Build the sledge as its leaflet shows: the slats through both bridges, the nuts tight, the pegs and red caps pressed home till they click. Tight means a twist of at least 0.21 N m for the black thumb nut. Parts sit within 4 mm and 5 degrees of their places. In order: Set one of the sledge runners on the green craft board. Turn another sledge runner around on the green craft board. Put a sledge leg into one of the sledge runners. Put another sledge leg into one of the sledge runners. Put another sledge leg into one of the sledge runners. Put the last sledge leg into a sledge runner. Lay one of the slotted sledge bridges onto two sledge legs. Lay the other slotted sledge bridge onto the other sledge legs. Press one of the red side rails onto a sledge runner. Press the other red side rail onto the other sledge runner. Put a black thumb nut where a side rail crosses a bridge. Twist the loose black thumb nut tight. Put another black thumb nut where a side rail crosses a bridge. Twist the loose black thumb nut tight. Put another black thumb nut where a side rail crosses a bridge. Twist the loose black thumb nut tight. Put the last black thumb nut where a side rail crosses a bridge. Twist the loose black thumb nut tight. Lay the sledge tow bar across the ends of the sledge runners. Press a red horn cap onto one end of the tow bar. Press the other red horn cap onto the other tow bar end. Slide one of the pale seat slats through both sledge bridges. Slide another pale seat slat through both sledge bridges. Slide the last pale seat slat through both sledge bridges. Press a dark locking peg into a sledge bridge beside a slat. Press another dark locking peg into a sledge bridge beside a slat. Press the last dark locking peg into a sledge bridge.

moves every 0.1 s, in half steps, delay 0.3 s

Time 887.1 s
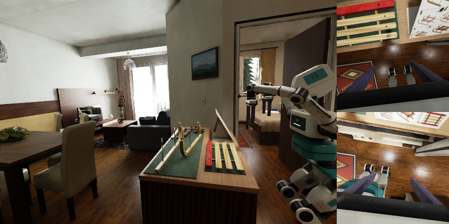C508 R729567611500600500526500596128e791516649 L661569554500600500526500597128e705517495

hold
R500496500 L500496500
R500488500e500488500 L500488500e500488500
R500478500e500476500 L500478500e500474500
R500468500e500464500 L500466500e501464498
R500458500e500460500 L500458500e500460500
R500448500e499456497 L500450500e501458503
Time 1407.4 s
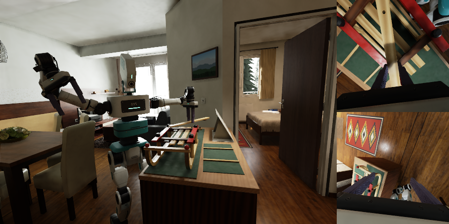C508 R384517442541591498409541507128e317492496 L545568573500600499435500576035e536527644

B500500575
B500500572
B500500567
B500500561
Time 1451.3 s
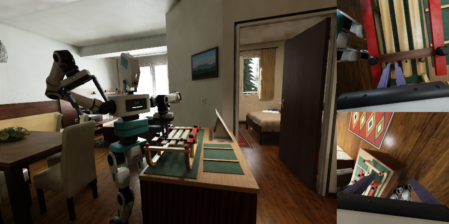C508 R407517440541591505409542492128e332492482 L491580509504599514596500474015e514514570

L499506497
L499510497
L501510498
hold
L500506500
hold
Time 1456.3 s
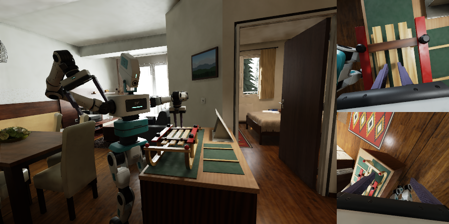C508 R407517440541591505409542492128e332492482 L520576566504598517597500474035e536516627

L548508599
L550510600
L551514598503500499500
L549518597504500499500
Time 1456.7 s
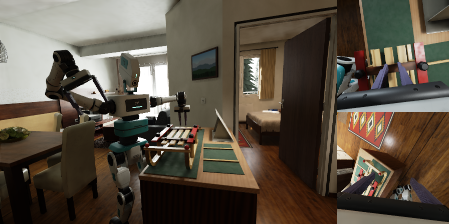C508 R407517440541591505409542492128e332492482 L531577588505598519597500474035e532518650

L549520596
L549522596503500497500
L549524596503500497500
L549524596
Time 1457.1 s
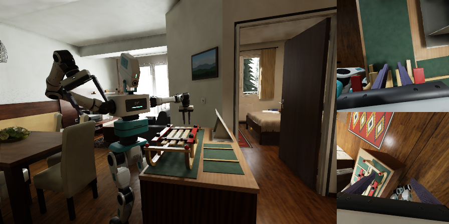C508 R407516440541591505409542492128e332492482 L542580610505598520597501474035e522523669

L547524595503500499500e455512536
L547524595e462514528
L549524596503500499500e467510525
L549524597e473506519
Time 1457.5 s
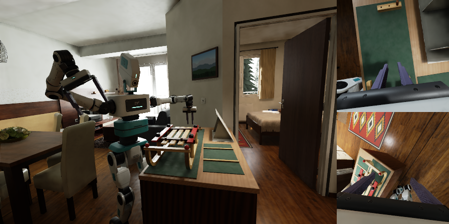C508 R407517440541591505409542492128e332492482 L554586634505598522597500474035e508527684

L549524597503500497500e479504514
L549524596503500497500e484502510
L549524596e492498506
L550524594503500497500
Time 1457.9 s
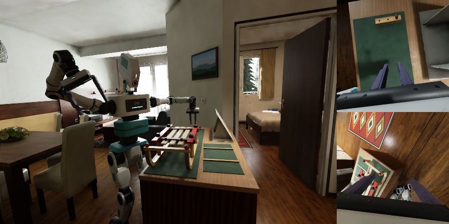C508 R407517440541591505409542492128e332492482 L563591653505597523597501474035e503528688

L550524594
L552522594503500497500
L552524594e522502484
L550524592503500499500e531506476
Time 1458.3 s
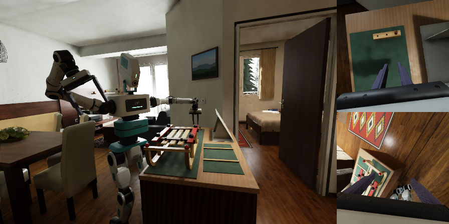C508 R407517440541591505409542492128e332492482 L575597677506597525597501474035e502528689

L548522587
L538516567503500497500
L526510542
L519506521
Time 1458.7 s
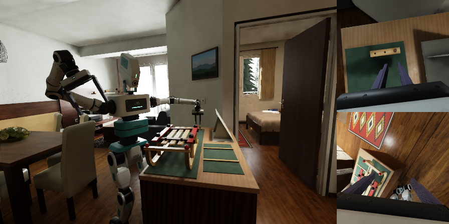C508 R407516440541591505409542492128e332492482 L586602699506597525597501475035e508528684

L510502509
hold
L502500501
hold
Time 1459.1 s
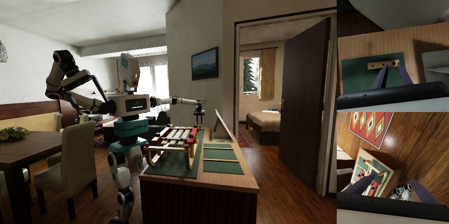C508 R407517440541591505409542492128e332492482 L590604707506596526597500475035e512527680

hold
hold
hold
L501520496
L502540494500502500500
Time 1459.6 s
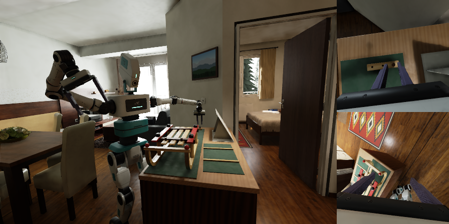C508 R407517440541591505409542492128e332492482 L591604708507596527597500475035e512527680

L503548497
L500544500
L500526500
L500508500
